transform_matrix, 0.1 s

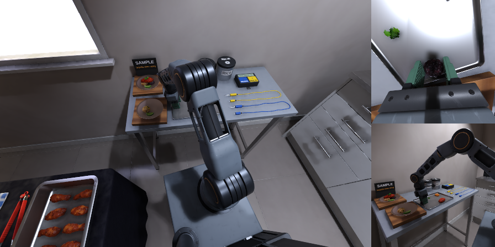R 562 35 26, -11 -21 -97, -94 34 3, 42. Base. Camera 8 146 645, 54 -16 -83, -28 -96 0
matrix: -0.323 -0.940 -0.107 0.562 -0.917 0.339 -0.208 0.035 0.232 0.031 -0.972 0.026; gripper: 0.042
base: 0.000 0.000 0.000

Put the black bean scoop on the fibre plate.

matrix: -0.324 -0.940 -0.107 0.562 -0.917 0.340 -0.207 0.036 0.231 0.031 -0.972 0.029; gripper: 0.040
